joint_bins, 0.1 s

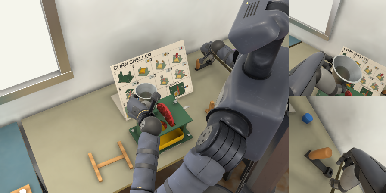R joints -17 23 36 88 5 -49 -2, 302 -657 853, -21 -36 -91, 85 -52 0, 28, tips 15 17 124, 15 76 126, 6 43 74, -10 40 66, -22 39 60. L joints 27 41 -60 133 14 -47 103, 408 -30 1107, 1 -85 -53, -100 -1 0, 33, tips 15 -13 124, 15 -77 125, 6 -45 63, -10 -43 56, -22 -42 51. Torso joints 860. Base. Camera 65 708 2071, 27 -59 -76, -90 -43 1

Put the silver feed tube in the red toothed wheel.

128 128 128 128 128 128 128 73 128 128 128 128 128 128 128 128 128 128 128 128 128 128 128 119 131 124 129 121 137 127 48 128 128 128 128 128 128 128 128 128 128 128 128 128 128 128 128 128 128 128
